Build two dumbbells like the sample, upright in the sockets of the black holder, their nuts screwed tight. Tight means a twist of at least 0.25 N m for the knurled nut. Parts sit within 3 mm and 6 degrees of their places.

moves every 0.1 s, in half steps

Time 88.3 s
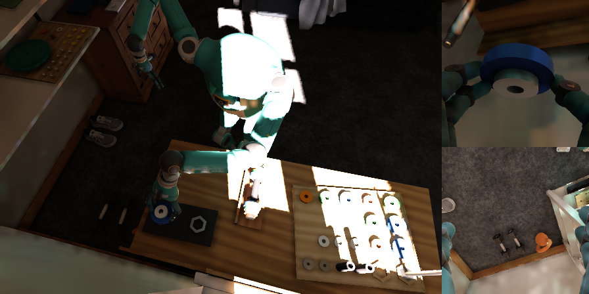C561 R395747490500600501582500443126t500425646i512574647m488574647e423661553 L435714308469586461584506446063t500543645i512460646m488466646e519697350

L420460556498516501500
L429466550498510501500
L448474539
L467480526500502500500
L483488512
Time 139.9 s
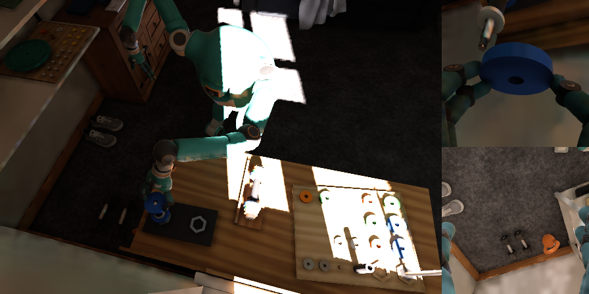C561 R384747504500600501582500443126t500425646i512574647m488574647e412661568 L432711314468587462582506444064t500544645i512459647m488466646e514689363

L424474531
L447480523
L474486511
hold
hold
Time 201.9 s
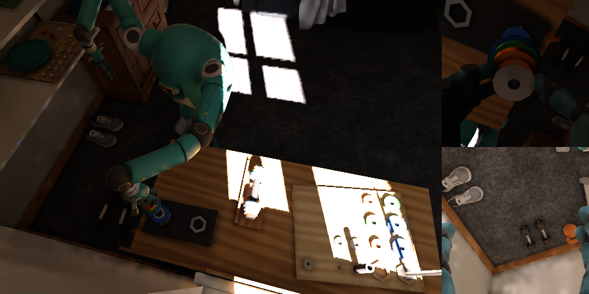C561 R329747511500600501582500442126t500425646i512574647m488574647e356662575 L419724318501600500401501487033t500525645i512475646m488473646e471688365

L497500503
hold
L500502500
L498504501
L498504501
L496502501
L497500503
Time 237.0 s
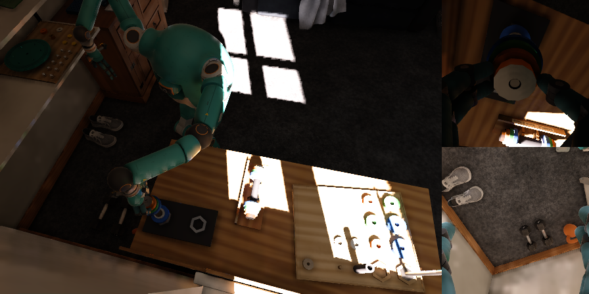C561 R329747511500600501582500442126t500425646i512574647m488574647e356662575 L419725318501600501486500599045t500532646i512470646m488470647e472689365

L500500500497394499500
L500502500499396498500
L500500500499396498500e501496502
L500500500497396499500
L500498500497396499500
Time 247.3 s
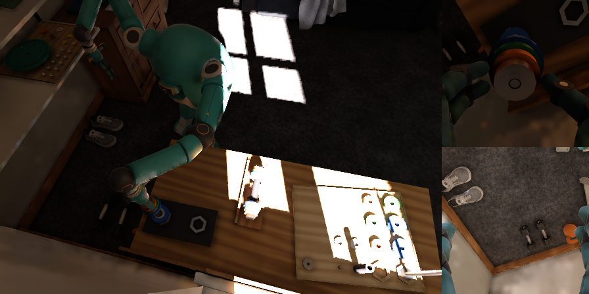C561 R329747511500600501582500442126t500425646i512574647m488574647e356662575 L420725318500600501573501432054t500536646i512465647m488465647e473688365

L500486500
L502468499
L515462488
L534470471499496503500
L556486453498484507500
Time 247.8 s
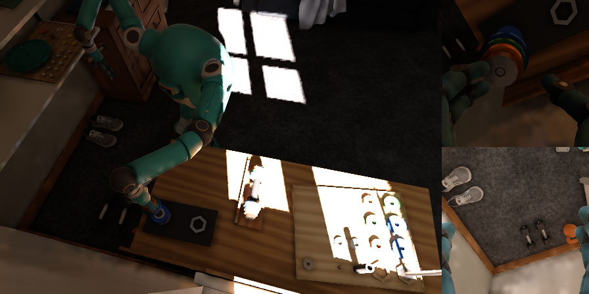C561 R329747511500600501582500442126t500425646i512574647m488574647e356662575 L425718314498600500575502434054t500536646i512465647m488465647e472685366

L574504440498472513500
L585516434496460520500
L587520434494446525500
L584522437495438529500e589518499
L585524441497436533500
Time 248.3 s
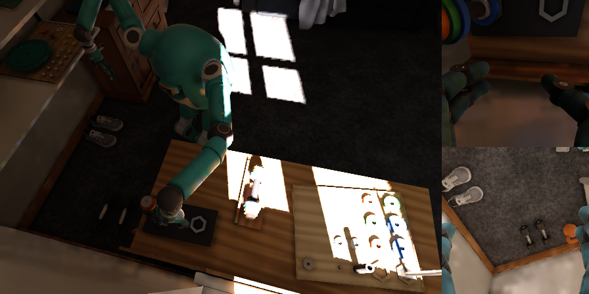C561 R329747511501600501582500442126t500425646i512574647m488574647e356662575 L447723296478597492595520475054t500536646i512465647m488465647e490688364

L587524444499438534500
L590524447502438535500
L591526451502438537500
L593526457502438537500
L595528463505440539500
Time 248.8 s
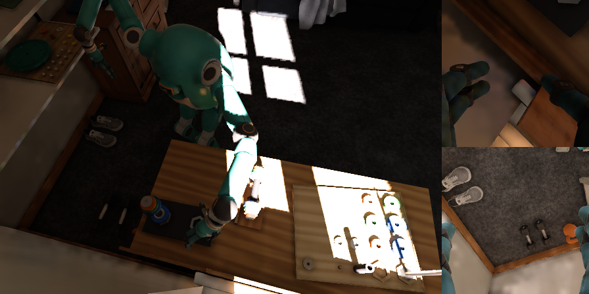C561 R329747511501600500582500442126t500425646i512574647m488574647e356662575 L471729283456586473581551530054t500536646i512465647m488465647e513695368

L596528466506442540500
L598530472508442542500e572512536
L601530480509442544500
L602528488509444544500
L599528497509448545500
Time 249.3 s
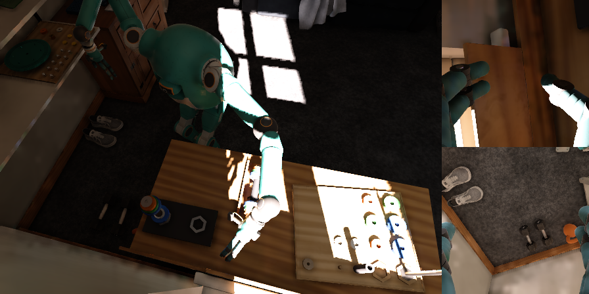C561 R329747511501600500582500442126t500425646i512574647m488574647e356662575 L498737276444567452528570566054t500536646i512465647m488465647e532699378

L596526502509452544500
Re501500502 L587526508508456542500e549488542
Re501500502 L580524510508460540500e541488539
Re501500502 L568520512507466533500e538508536
L555516513505474528500e537526534
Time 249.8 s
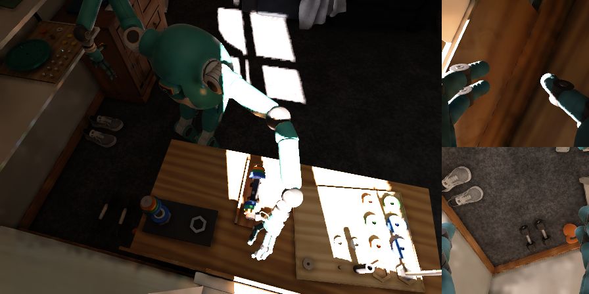C561 R329747511500600500582500442126t500425646i512574647m488574647e356662575 L519742278444551435477566572054t500536646i512465647m488465647e545699389

L551516514505476526500e535528532
L551516514505476526500e532530531
L567520521506468536500e540546543
L586522529506460549500e547560562
L595524537506456555500e545570569
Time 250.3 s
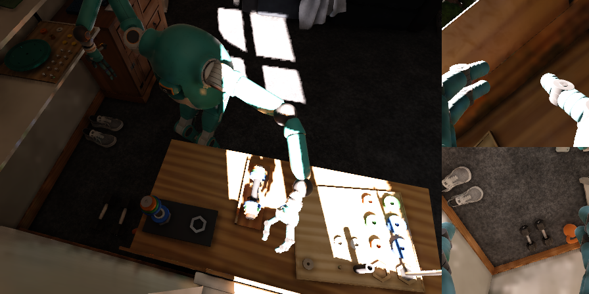C561 R329747511500600500582500442126t500425646i512574647m488574647e356662575 L538747283450536421436546562054t500536646i512465647m488465647e556709401

L597524540506458559500e535578570
L595524543505460557500e524580570
L592524544503464552500e514576565
L590524545502474542500e501570552
L589524543502482529500e493562534
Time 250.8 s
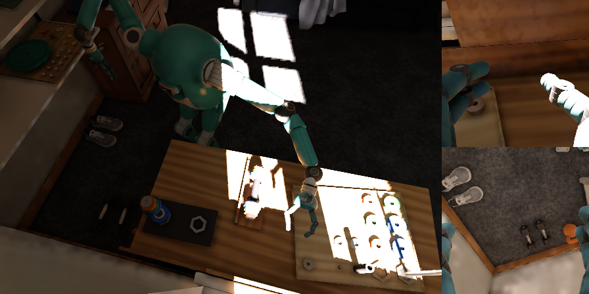C561 R329747511501600501582500442126t500425646i512574647m488574647e356662575 L564753295464519409407505537054t500536646i512465647m488465647e562729418

L571520534501490516500e490544518
L551514525500496506500e489526506
L525508512499498503500e494510500
L508504504e498502501
hold
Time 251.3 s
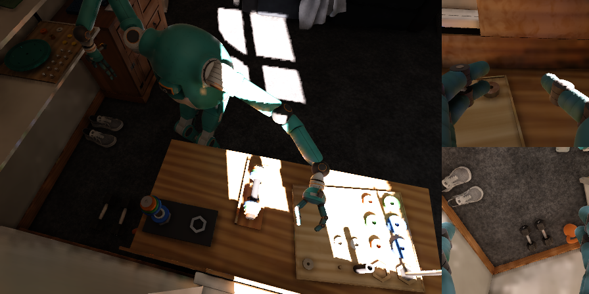C561 R329747511501600501582500442126t500425646i512574647m488574647e356662575 L574756300466517407406500534054t500536646i512465647m488465647e560736421

hold
hold
B500501500
B499504500
B497508500
B496511500
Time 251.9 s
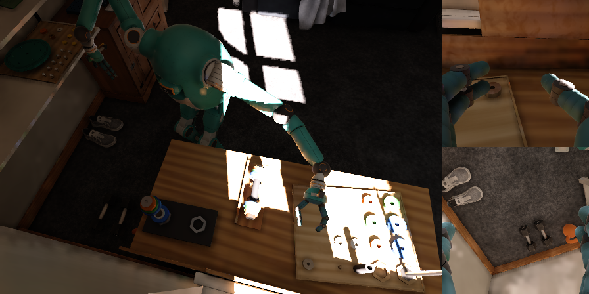C561 R330747510501600501582500442126t500425646i512574647m488574647e358662574 L575755299467517407406500534054t500536646i512465647m488465647e562736420

B495514500
B494516500
B493519500
B492522500
B492525500
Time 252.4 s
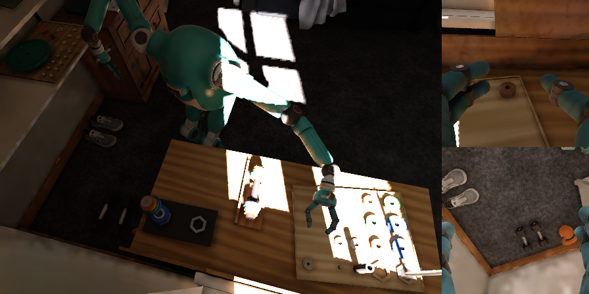C561 R340747508501600501582500442126t500425646i512574647m488574647e368662572 L585755297467517407406500534054t500536646i512465647m488465647e571736417

B491527500
B490529500
L500500500 B489531500
B488533500
B488535500
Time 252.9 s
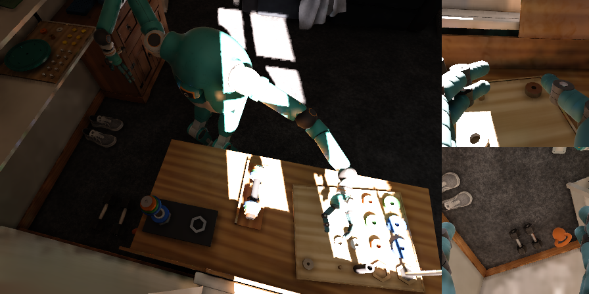C561 R357747503501600501582500442126t500425646i512574647m488574647e384662567 L602755292466517407406500534054t500536646i512465647m488465647e588736413

B487536500
B487537500
B487538501
B487539501
B486539500
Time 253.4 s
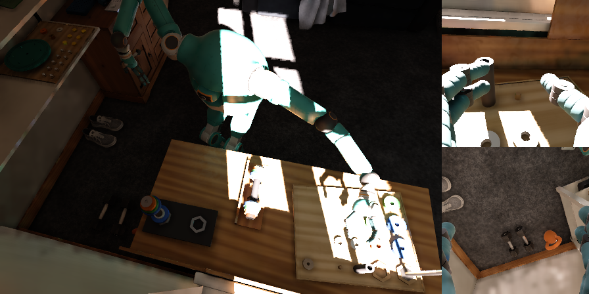C561 R378747496501600501582500443126t500425646i512574647m488574647e405662561 L623755286467517407406500534054t500536646i512465647m488465647e609736407

B486539500
B486539500
B487538500
B487538500
B487537500
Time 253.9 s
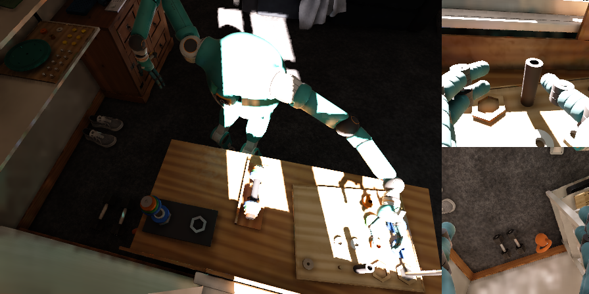C561 R399747490500600501582500443126t500425646i512574647m488574647e427662555 L645756280467517407406500534054t500536646i512465647m488465647e631736401

B487536500
B488534500
B489532500
B490530500
B490528500
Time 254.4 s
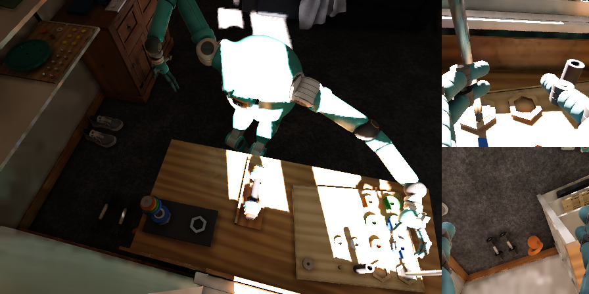C561 R418747485500600501582500443126t500425646i512574647m488574647e446662549 L663756274467517407406500534054t500536646i512465647m488465647e650736395

B491526500
B492524500
B493521500
B494518500
B494515500
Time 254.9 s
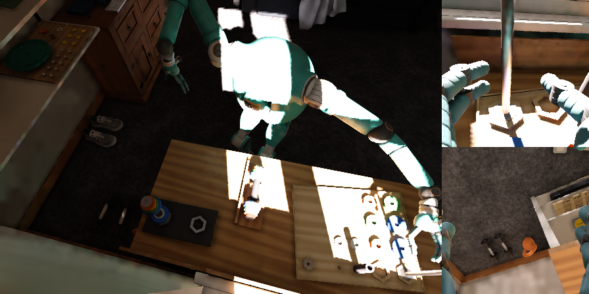C561 R431747481500600501582500443126t500425646i512574647m488574647e458662546 L676756271467517407406500534054t500536646i512465647m488465647e662736392

B495512500
B497509500
B498506500
hold
hold
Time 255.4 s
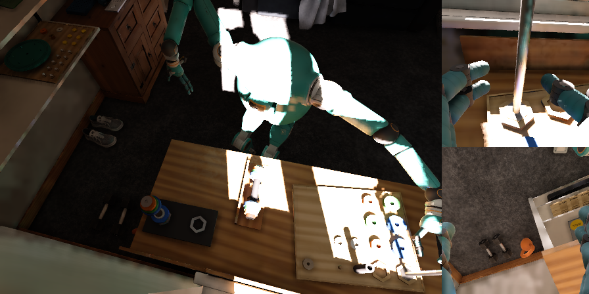C561 R435747480500600501582500443126t500425646i512574647m488574647e463662545 L681756269467517407406500534054t500536646i512465647m488465647e667736390

hold
hold
hold
hold
hold
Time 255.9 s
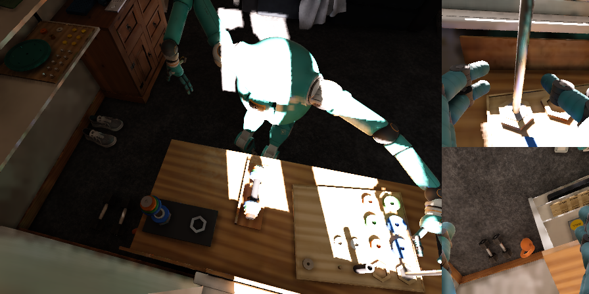C561 R435747480500600501582500443126t500425646i512574647m488574647e463662545 L680756270467517407406500534054t500536646i512465647m488465647e667736390

L494500494t500498500i500502500m500502500
L489500487t500490500i500510500m500510500
L485500480t500496500i500503500m500503500e488510485
L483500476t500486497i500510498m500510498e485512480
L484504472t500495500i500505500m500505500
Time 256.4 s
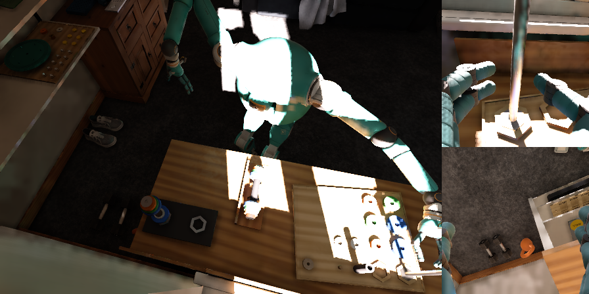C561 R435747480500600501582500443126t500425646i512574647m488574647e463662545 L677756265467517407406500534035t500525645i512473646m488473646e664738387

L484506465
L486506467t500495499i500503500m500503500
L490504472t500483495i500512497m500512497
L493506479t500501500i500501500m500501500
L495502485i500497501
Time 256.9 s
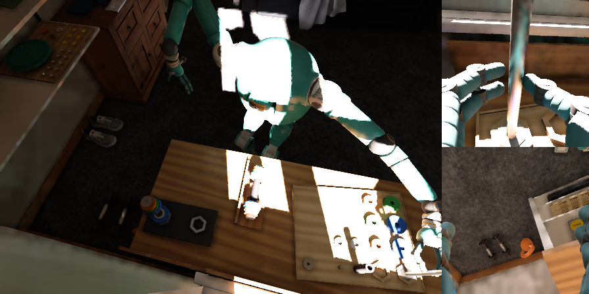C561 R435747480500600501582500442126t500425646i512574647m488574647e463662545 L674757257467517407406500534021t500518644i512480645m488480645e660738378

L497502492t500510503
Lt500504501
L500500500
hold
L500500500t500496500i500504500m500504500
Lt500495500i500505500
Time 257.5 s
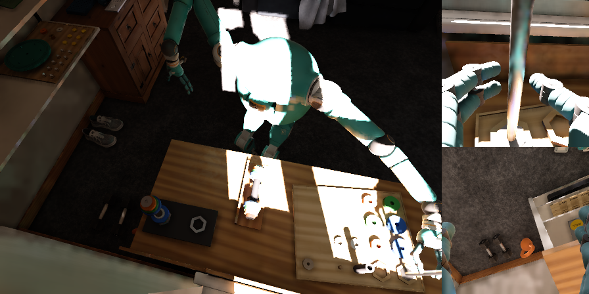C561 R435747480500600501582500443126t500425646i512574647m488574647e463662545 L674757257467517407406500534028t500523645i512478647m488478646e659737377

Lt500495500i500505500m500504500
Lt500495500i500505500m500504500
Lt500495500i500505500m500504500
Lt500495500i500505500m500504500
Lt500495500i500505500m500504500
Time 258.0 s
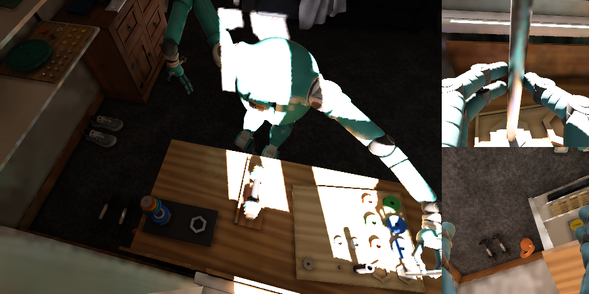C561 R435747480500600501582500443126t500425646i512574647m488574647e463662545 L674757257467517407406500534014t500516646i512485647m488484646e659737377

Lt500500499i500505500m500504500
Lt500501500i500500499m500505500
Lt500494498i500503499m500502499
Lt500485495i500509497m500507497
Lt500479490i500515494m500513494
Lt500478489i500516493m500515493
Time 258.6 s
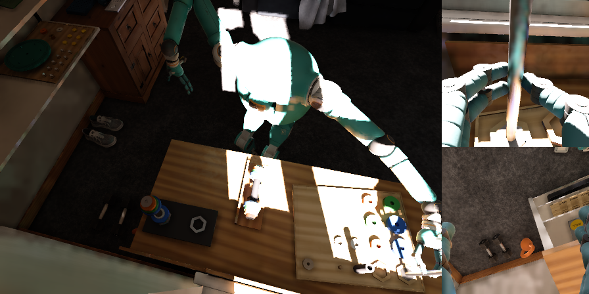C561 R435747480500600501582500442126t500425646i512574647m488574647e463662545 L674757257467517407406500534010t500513645i512487647m488486646e659737377

Lt500479490i500517493
hold
Lt500480490m500515494
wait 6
L500484500
L500464500
L496432499
L491410503500502500500
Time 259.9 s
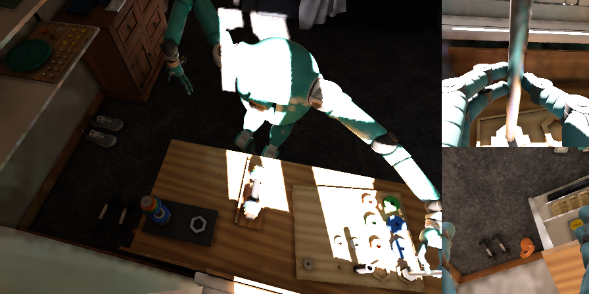C561 R435747480500600501582500443126t500425646i512574647m488574647e463662545 L674751257467518407406500534009t500513645i512487646m488486646e662734379

L477400506500504500500e536444525
L460406508500506500500e534444524
L438420511498510501500e528452524
L421436515498514501500
L407454518498516501500
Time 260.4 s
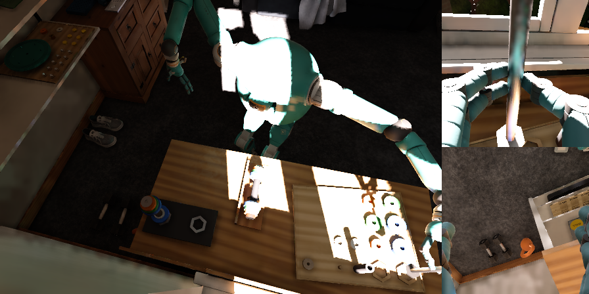C561 R435747480500600501582500442126t500425646i512574647m488574647e463662545 L660728259460518410409500541009t500513645i512487646m488486646e670721386

L401472520500518500500
L397484521500520500500
L393490520498520501500
L393496520500520500500e500490494
L393496520500520500500e499486490
